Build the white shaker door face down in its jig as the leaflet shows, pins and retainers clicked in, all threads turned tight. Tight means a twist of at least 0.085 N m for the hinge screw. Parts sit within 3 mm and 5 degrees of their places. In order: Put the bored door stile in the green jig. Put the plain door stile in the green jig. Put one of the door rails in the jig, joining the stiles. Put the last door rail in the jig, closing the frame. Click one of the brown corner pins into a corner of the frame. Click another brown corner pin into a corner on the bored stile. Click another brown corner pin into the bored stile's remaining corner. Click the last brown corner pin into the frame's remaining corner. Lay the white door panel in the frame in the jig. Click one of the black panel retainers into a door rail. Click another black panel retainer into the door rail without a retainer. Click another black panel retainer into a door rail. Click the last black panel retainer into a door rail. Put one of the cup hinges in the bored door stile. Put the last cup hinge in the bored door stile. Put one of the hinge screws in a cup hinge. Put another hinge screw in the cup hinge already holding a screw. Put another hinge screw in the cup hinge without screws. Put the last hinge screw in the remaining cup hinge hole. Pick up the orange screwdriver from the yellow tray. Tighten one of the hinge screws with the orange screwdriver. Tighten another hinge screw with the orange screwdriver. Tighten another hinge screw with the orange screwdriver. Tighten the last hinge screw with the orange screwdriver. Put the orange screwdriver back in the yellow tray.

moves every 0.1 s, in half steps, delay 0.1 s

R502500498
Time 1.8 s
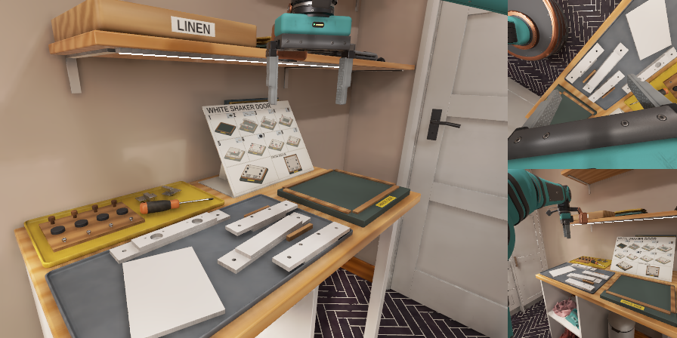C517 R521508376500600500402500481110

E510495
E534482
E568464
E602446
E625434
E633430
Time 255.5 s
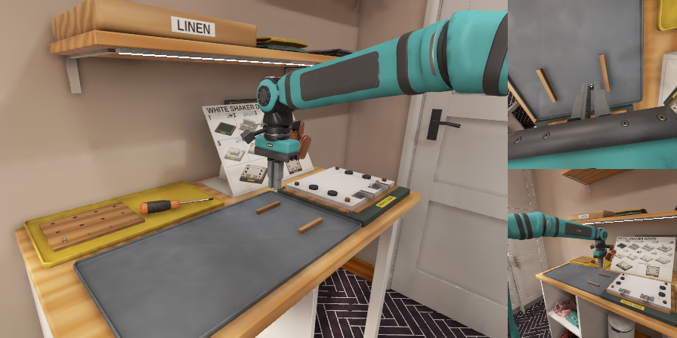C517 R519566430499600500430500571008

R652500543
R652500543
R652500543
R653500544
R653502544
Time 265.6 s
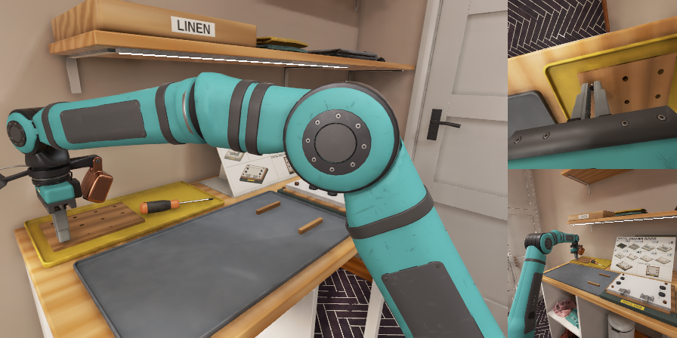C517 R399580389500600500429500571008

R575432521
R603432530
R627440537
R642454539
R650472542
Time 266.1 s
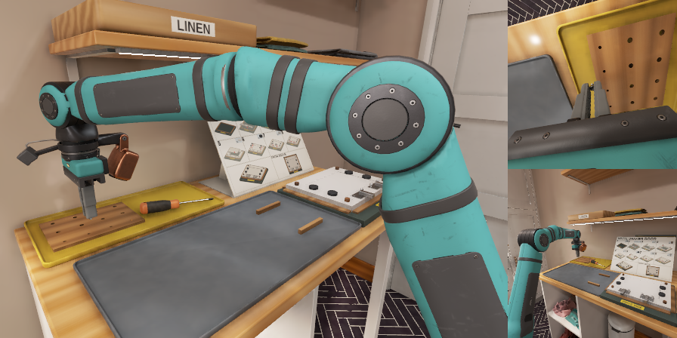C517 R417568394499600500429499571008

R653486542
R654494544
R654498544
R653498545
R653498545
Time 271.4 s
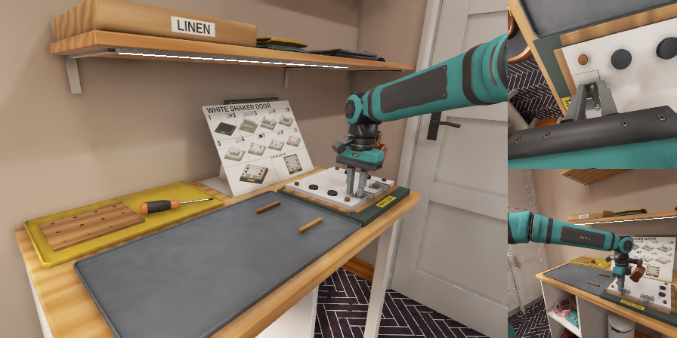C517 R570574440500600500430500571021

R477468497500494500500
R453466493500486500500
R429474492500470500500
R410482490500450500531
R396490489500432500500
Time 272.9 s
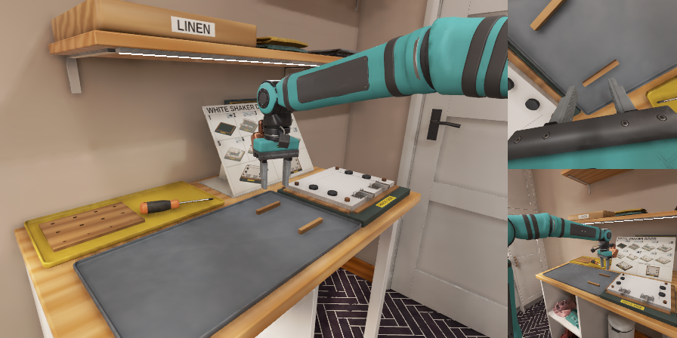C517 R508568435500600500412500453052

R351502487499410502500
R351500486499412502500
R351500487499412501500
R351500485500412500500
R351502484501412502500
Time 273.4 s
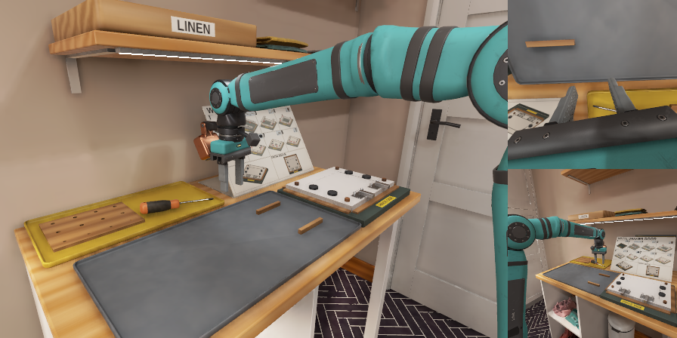C517 R479568433501600500453500412052

R352502485501412502500
R355502485499412503500
R363504487498412500500
R371508488498412500500
R380516489500420502500
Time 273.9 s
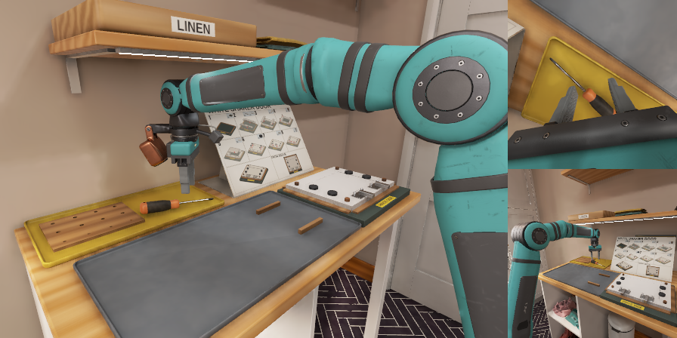C517 R451568430501600500511500401052

R386526489500430502500
R404536490500444502500
R423540491500458500500
R453532493500474500500
R476518495
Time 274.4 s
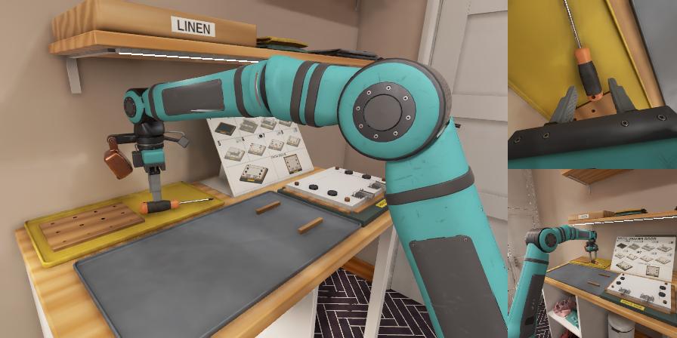C517 R433575429501600500547499412052

hold
hold
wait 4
R504498500
hold
hold
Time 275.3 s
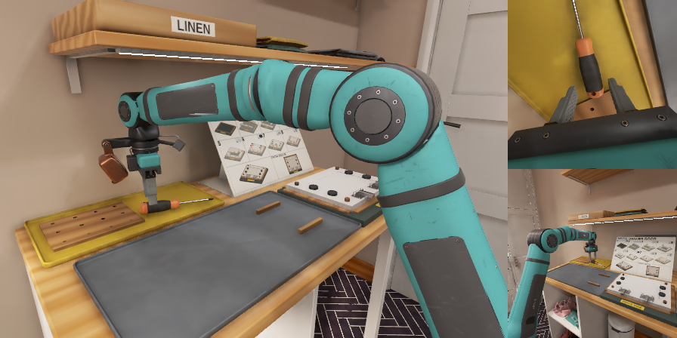C517 R432575428501600500549500413052

hold
hold
R504516497
R504532497
R504548497500498500500
R503550499
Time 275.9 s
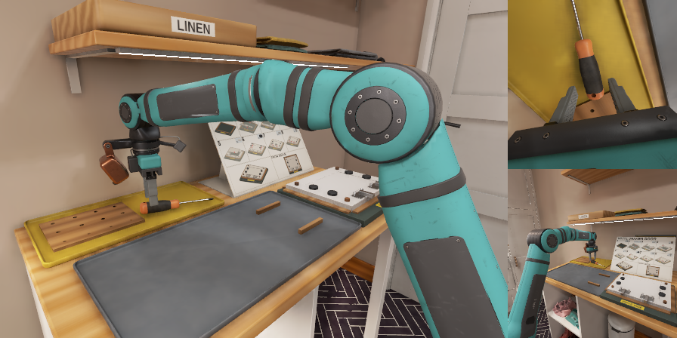C517 R432578429501600500549500413052

R503538499
hold
hold
hold
R503500499499500502460
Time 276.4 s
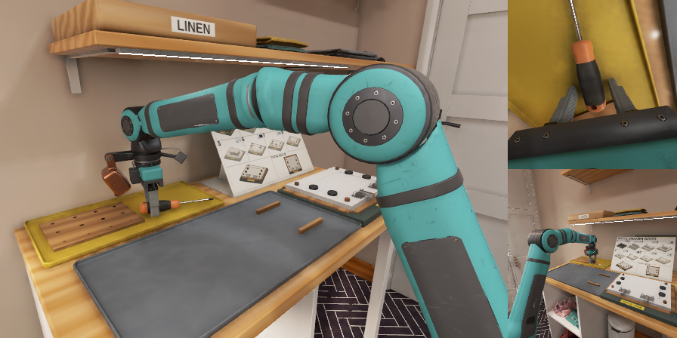C517 R432584429501600500550499413052

R503498499499500502460
R503498499500500500460
R501498498502500501490
R501500498502500501490
R501500498500500500490
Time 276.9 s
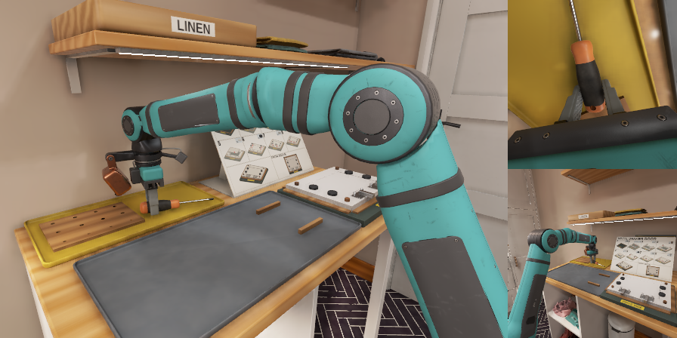C517 R432584429500600500550500413032

R503500499500500500500
hold
hold
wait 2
R501482498500500500504
R506464497
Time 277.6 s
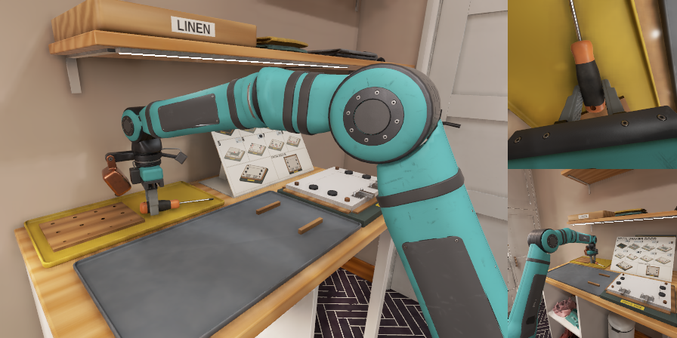C517 R432584429500600500550500413032

R523444492497498505500
R548436488494496510500
R582436482490492517500
R609440476485488521500
R630452473483486525500
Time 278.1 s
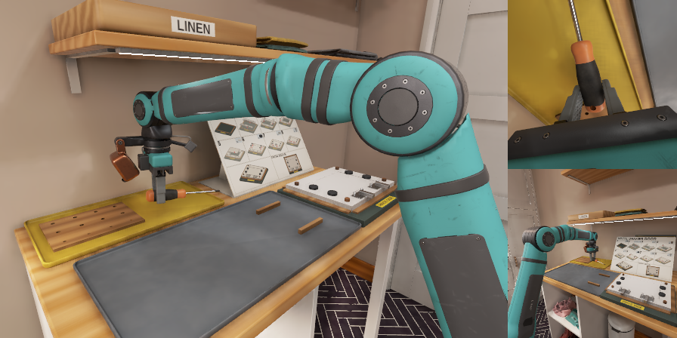C517 R442573427493600495553500415033

R639460469480486525500
R645468468479488525500
R645472468482488524500
R648474467481488523500
R647474468481488523500
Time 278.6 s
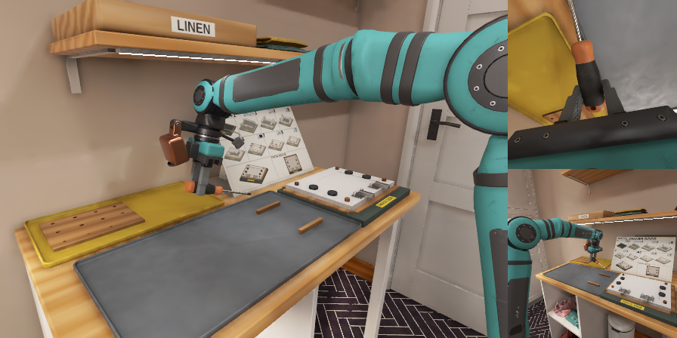C517 R469566421477595481560499420033

R647474468480488523500
R647472468482486524500
R646470466480486525500
R645464467481484526500
R631448471482488521500
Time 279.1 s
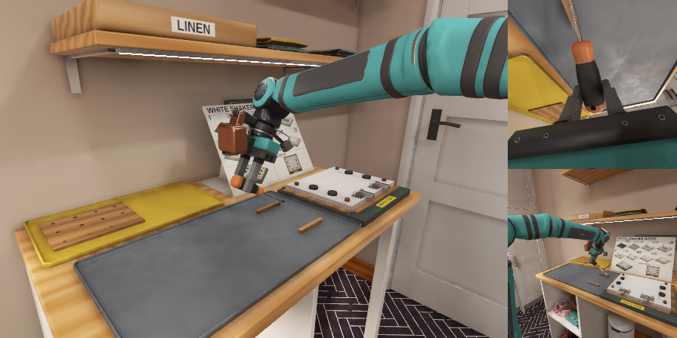C517 R497561415464587466567499426033

R614436476487490515500
R579462483492494509500
R545502493
R521534501
R510542507
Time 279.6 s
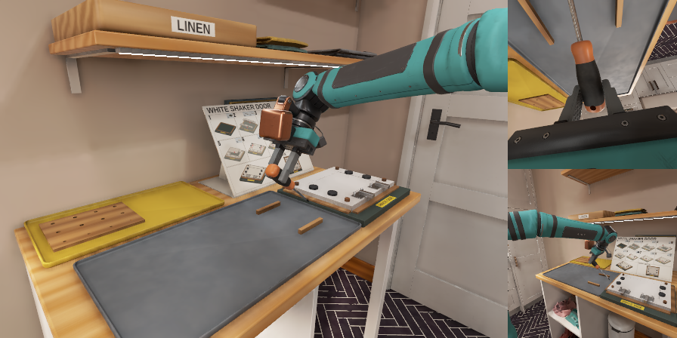C517 R512556412459582459570500429033

R509530506
hold
hold
hold
hold
hold
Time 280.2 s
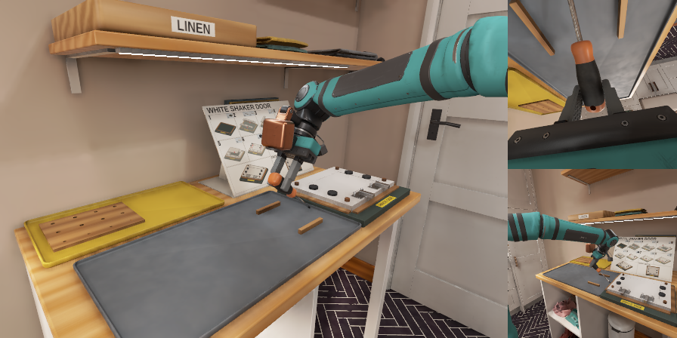C517 R513560413459582459570500429033

R499500499
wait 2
R504500504501500499506
R510498510503500497500
R520484520511500489500
R530468527521500479500
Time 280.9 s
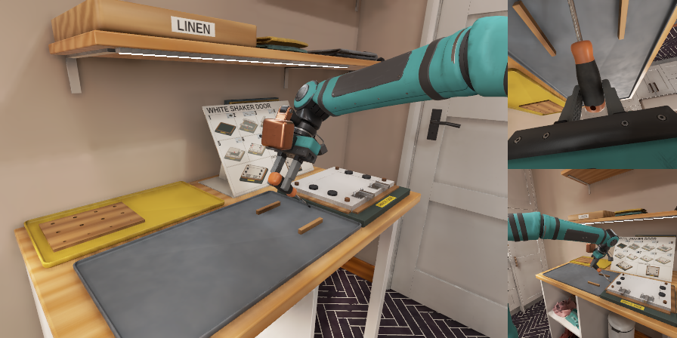C517 R514559414460583460570500429033

R540456537531500469500
R547450544537500463500
R551452548538500462500
R554456551538500462500
R557462553538500462500
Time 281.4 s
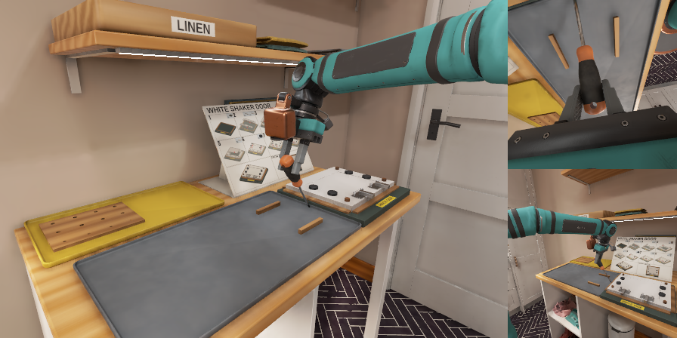C517 R522551423480596480570500429032

R560466556537500463500
R564472561531500469500
R567478563525500477500
R565486562
R558494555508500491500
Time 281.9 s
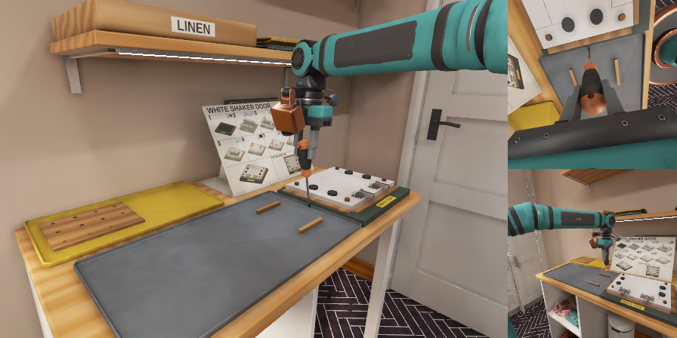C517 R534545434499600499570500429032

R541498535
R523502520
hold
hold
hold
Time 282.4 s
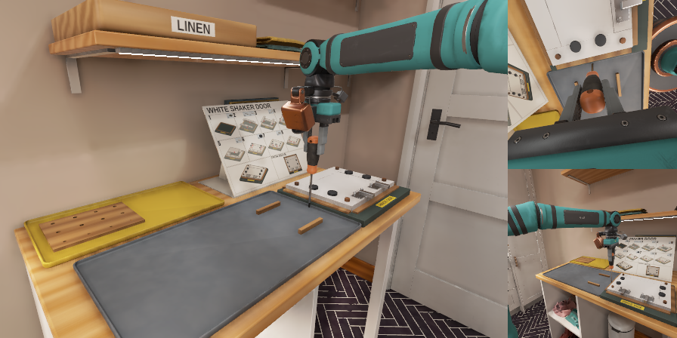C517 R539545439500600500570500429031

R501502499501500499506
R500502497501500499504
R496500493
R491494489
R491478489
R499458490499498501500
R520442497499490501500
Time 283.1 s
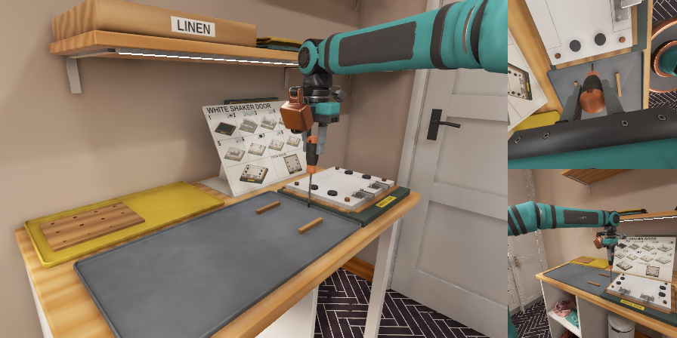C517 R538543438501600500570500429031

R545438500499478501500
R576444506500462500500
R600456508500450500500
R620470509500436500500
R630480509500430500500
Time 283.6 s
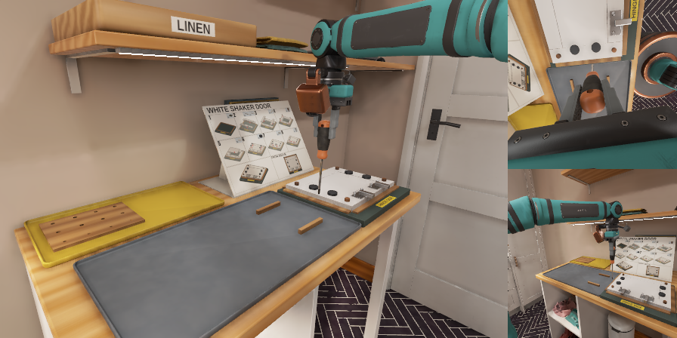C517 R549533439500600500583500444031

R621490506502434499500
R600494505501446497500
R565498502501466497500
R535500500
hold
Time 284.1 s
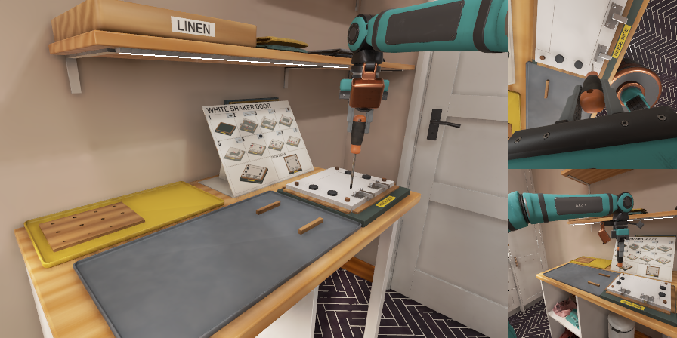C517 R569531441500600500598500478031

R504500499500498500500
hold
hold
R500508498
R502516498
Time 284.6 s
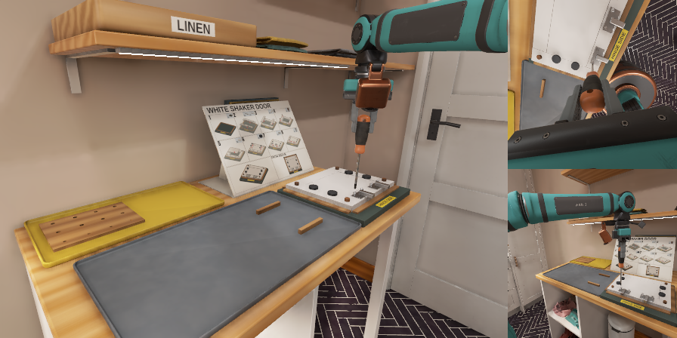C517 R570531441500600500598500480031

R502522498
R502522498500508500500
R502516498500546500500
R502510498500590500500
R501508498498628500500
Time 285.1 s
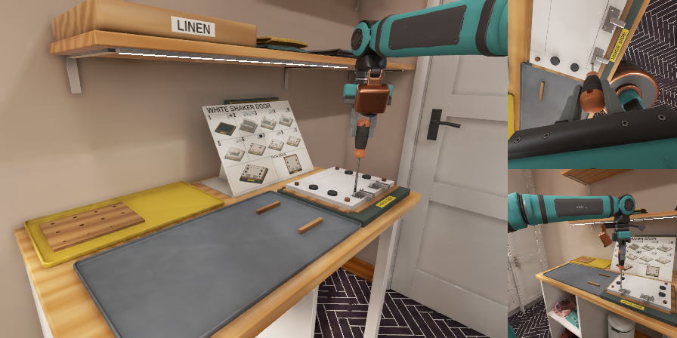C517 R570534441501600500595500470031

R501508497498646501500
R502508496499654503500
R502508496501656501500
R501508496502656501500
R500508496500656500500
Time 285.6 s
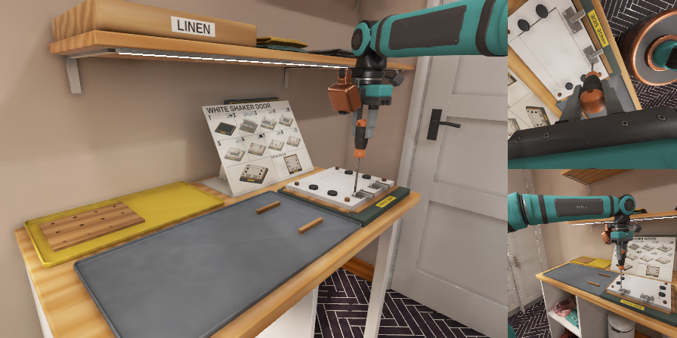C517 R570534441501600500529500404031

R501508496500656500500
R500508496502656502500
R499508496502656502500
R498508496502656499500
R498508497502656499500
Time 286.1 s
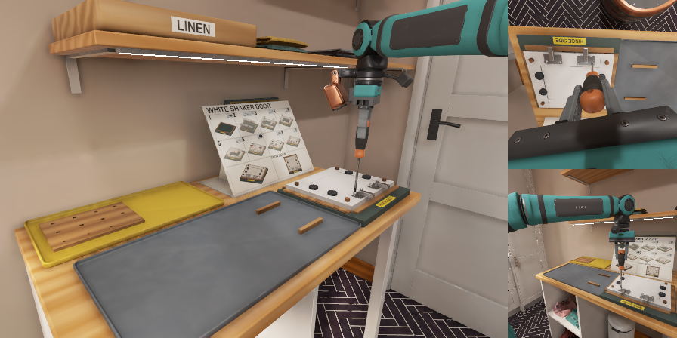C517 R570534440500600499433499426031

R497508497500656500500
R498508496502656501500
R497508497502656501500
R496506498500656498500
R498506498500656498500
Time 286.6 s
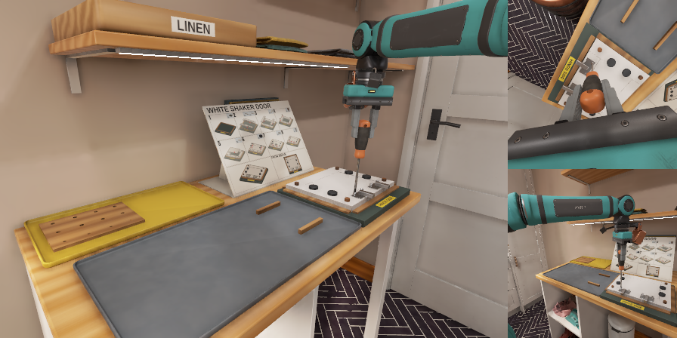C517 R570534440499600500402499521031

R498506501500656500500
R498506501500656500500
R499506501500656500500
R499506502498656499500
R500506500500656500500
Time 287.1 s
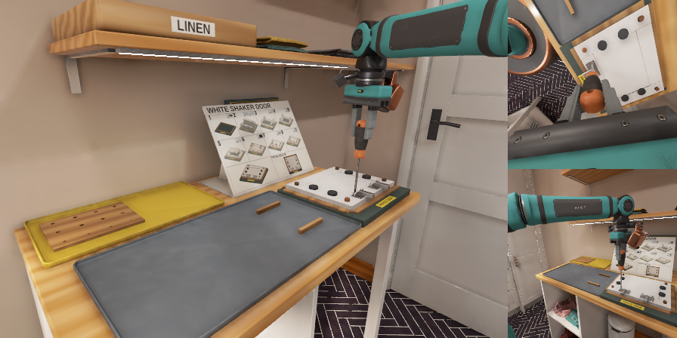C517 R569534440500600500468500595031

R500506500500656500500
R500506500500656500500
R500506500500654500500
R503506501498654501500
R503506500498622501500
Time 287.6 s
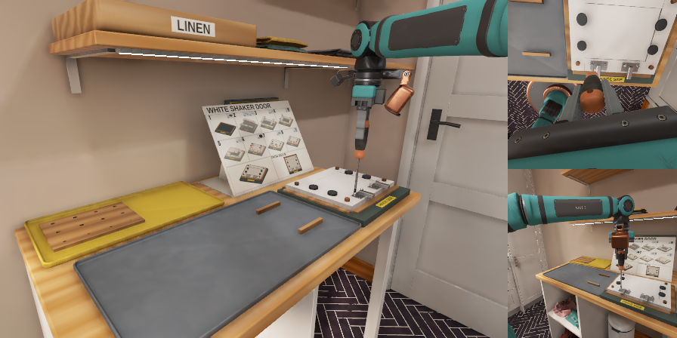C517 R569534441500600501565499576031

R501506499499578501500
hold
hold
hold
hold
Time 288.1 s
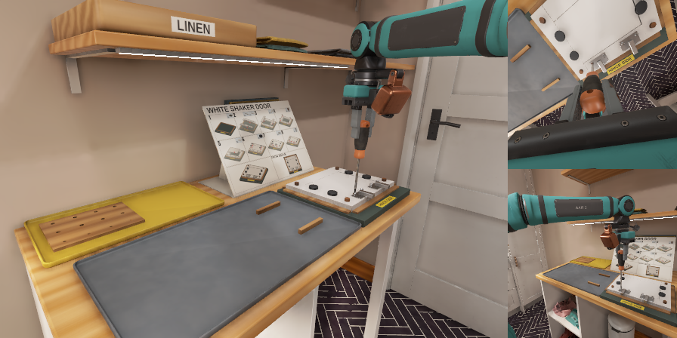C517 R570534441500600500591499540031

R501498498
R499492497500492500500
R499490497500454500500
R498490495500410500500
R500494496500372500500
R501498496500356500500
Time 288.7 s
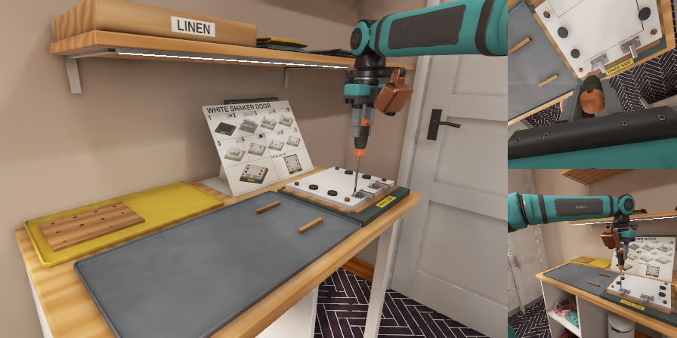C517 R569533441500600500578500563031

R499500496500350500500
R499500496500348500500
R500500496500348500500
R501500496500346500500
R502500494502346500500
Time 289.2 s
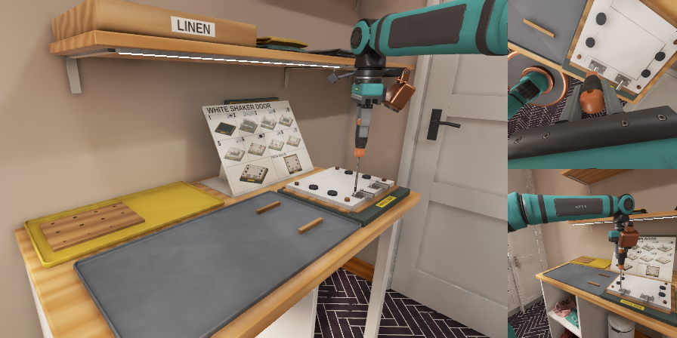C517 R569533440500600500489500599031

R503500495502346500500
R502500495502346501500
R502498497500348500500
R503500497500346500500
R503500498500346500500
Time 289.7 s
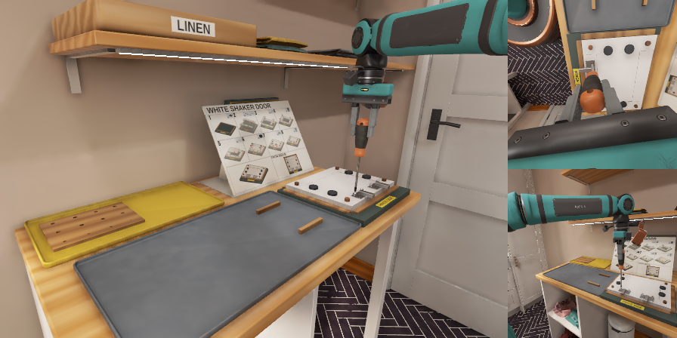C517 R570533440500600500409500541031

R504500499500346500500
R504500500500346500500
R504500500500348500500
R504500501500348500500
R502500501500346500500
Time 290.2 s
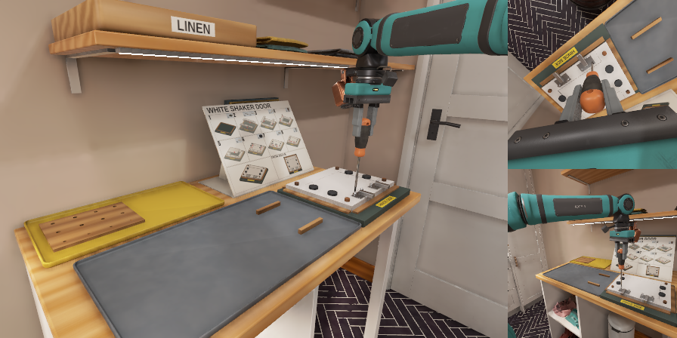C517 R570533440500600500418500443031

R502500501500346500500
R500500500498346501500
R500500500498346501500
R500500500498352500500
R500506500500388500500
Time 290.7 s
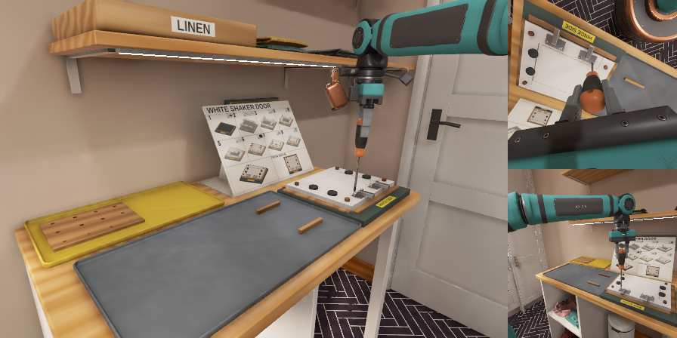C517 R570533441500600500507500400031

R500514500500438500500
R501514498500512500500
R502510496500576500500
R500506496500622500500
R501506496500644500500
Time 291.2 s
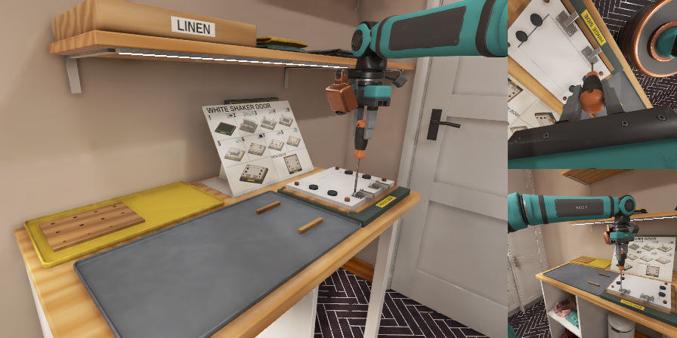C517 R570534441500600499522499402031

R501506496500652500500
R500506494502656500500
R498506494502656499500
R497506495502656499500
R497506497500656500500
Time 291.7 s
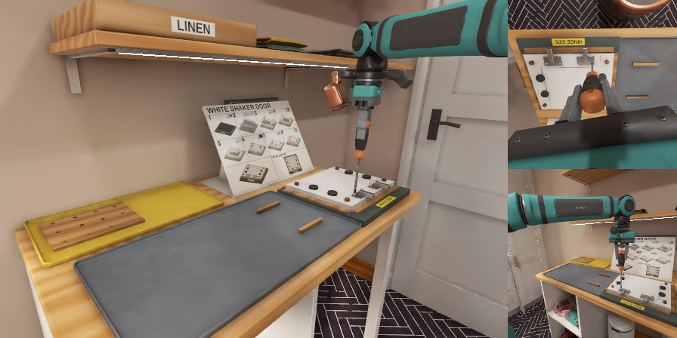C517 R570534440500600500429500429031

R498506496500656500500
R497506496500656500500
R499506498500656500500
R498506498500656500500
R498506498500656500500
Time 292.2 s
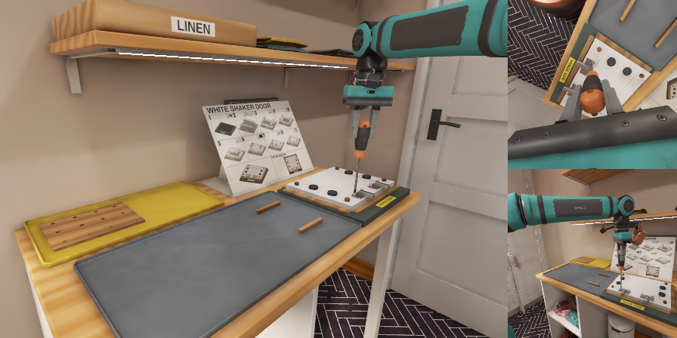C517 R570534440499600500403500524031

R497506499499656498500
R497506499499656498500
R497506500499656499500
R500506500500656500500
R500506500500654500500
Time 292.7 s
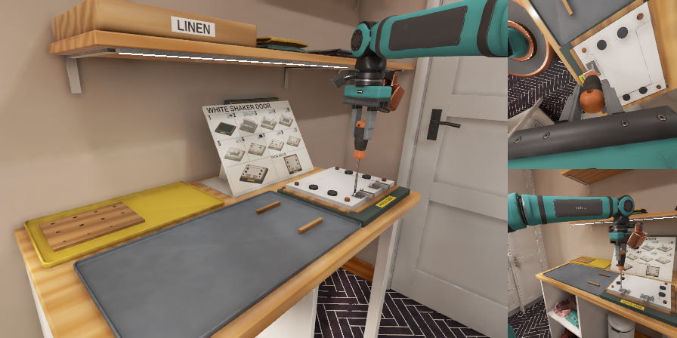C517 R569535440500600500471500596031

R500506500500654500500
R500506500500656500500
R500506500500656500500
R503504501500654500500
R503500500498618501500
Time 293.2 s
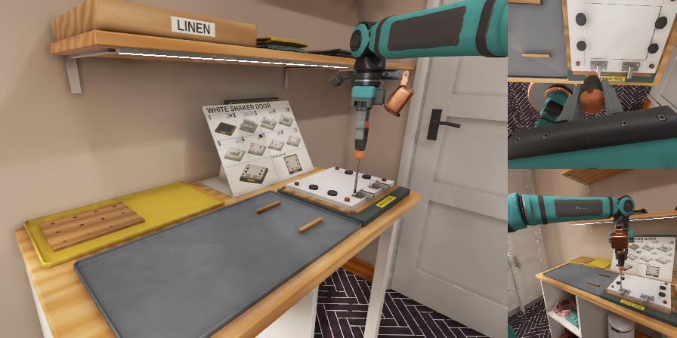C517 R569535441501600501567499574031

R501492499
R499490497499496502500
R500490496500430500500
R500494496500382500500
R500498496500358500500
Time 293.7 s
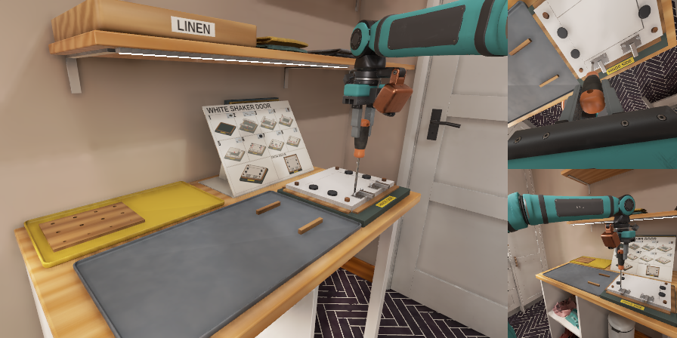C517 R569533441500600500580500560031

R498500496500350500500
R499500496501348502500
R500500496502346499500
R501500494502346500500
R502500494502346500500
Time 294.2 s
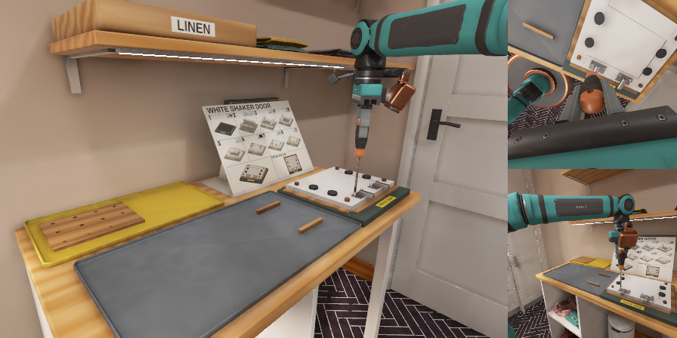C517 R569533440500600500493500600031

R503500494500346500500
R503500497500346500500
R502500497500346500500
R503500497500348500500
R503500498500348500500
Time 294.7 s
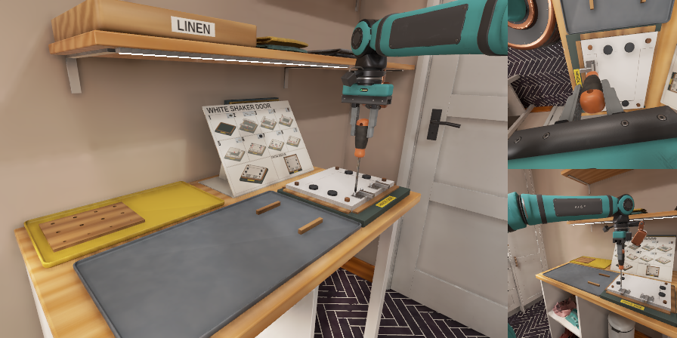C517 R570533440500600500411500545031

R504498499501348502500
R504500499500346502500
R504500500500346500500
R502500499500346500500
R502500501500346500500
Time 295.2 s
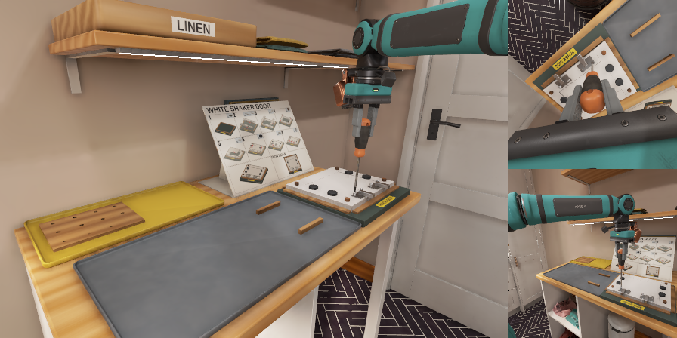C517 R570533440500600500415500447031

R502500501500346500500
R501500502500346500500
R501500502500346500500
R500500500500348500500
R500500500500380500500
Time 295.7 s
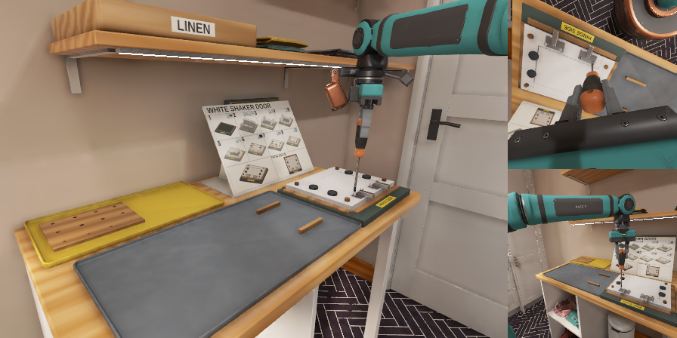C517 R570533441500600500503500400031

R500500498500424500500
hold
hold
hold
hold
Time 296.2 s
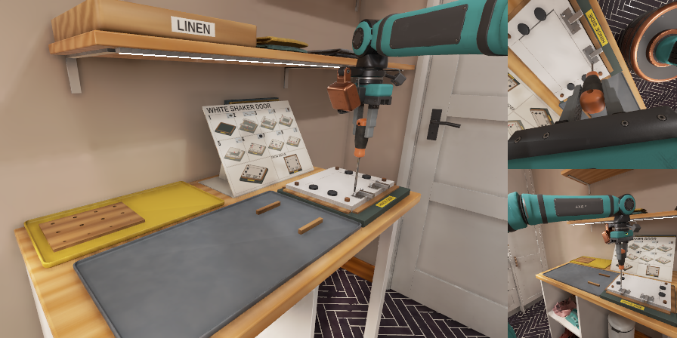C517 R570533441500600500545500410031

R501508498
R501514498500506500500
R501514498500544500500
R502508496500590500500
R500506496500628500500
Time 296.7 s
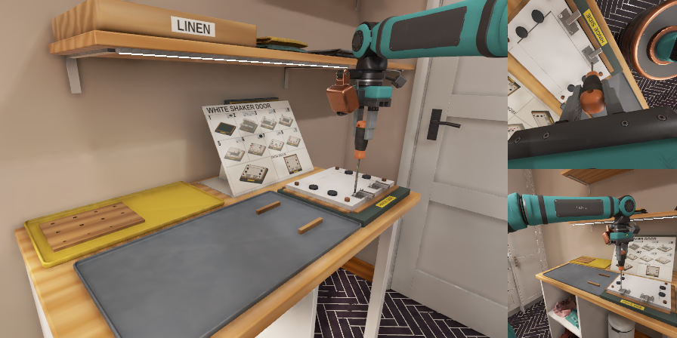C517 R571535441500600500529500404031

R499506496500646500500
R498506496500652500500
R500506496502654500500
R499506496502654499500
R500506496502654499500
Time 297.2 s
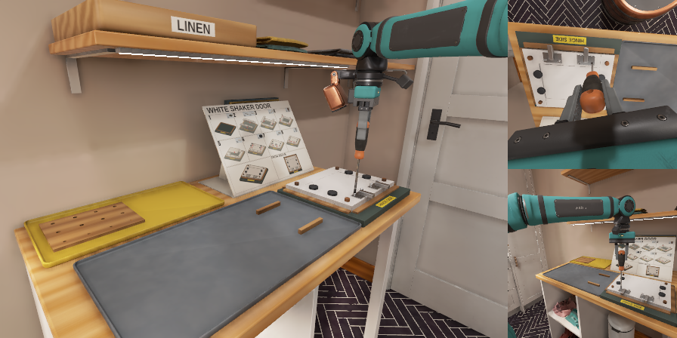C517 R570535440500600499435499424031

R499506496502654499500
R498506496501656498500
R497506496500656500500
R497506497500656500500
R498506498500654500500
